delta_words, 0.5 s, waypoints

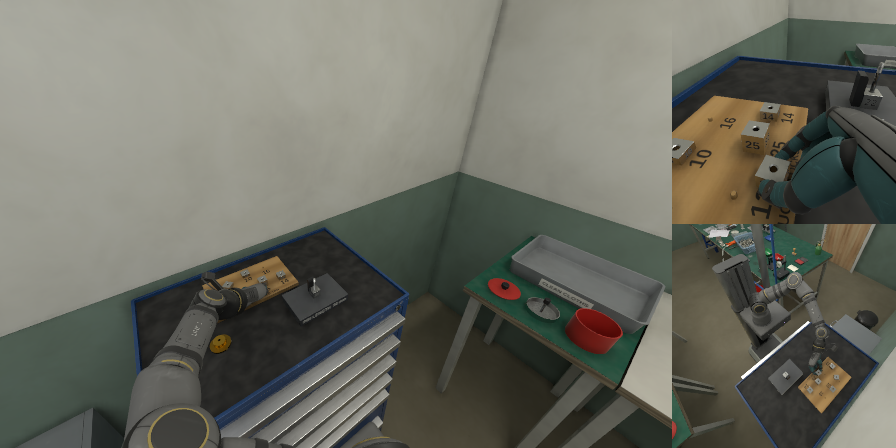R -236 577 545, -29 74 60, 90 0 43, 10, tips 12 23 104, 13 54 105, 5 37 59. Base. Camera 606, 0 53 85, 100 0 0

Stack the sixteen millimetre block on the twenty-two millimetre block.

R right 39 up 57 near 1 ccw 2 close 10t501515496i502485495m500500496 B500500500
